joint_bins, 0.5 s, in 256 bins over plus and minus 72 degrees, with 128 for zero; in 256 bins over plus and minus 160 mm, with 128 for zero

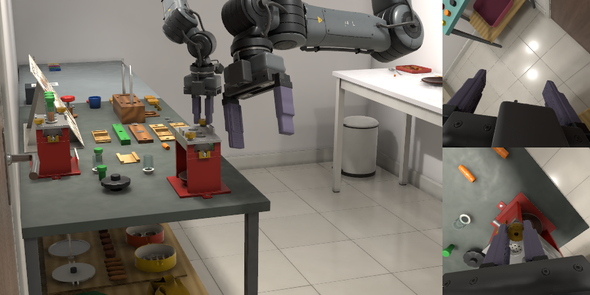R joints 25 53 -80 117 -60 -51 98, 204 -219 171, 0 0 -100, -62 79 0, 24. L joints 12 26 0 92 2 -92 11, 527 493 327, 18 44 -88, 29 -88 -37, 94. Torso joints 706. Base. Camera 1137 1326 593, -52 -81 -27, -84 54 0

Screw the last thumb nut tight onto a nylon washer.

128 128 128 128 128 128 128 106 128 128 128 128 128 128 128 255 128 128 128 128
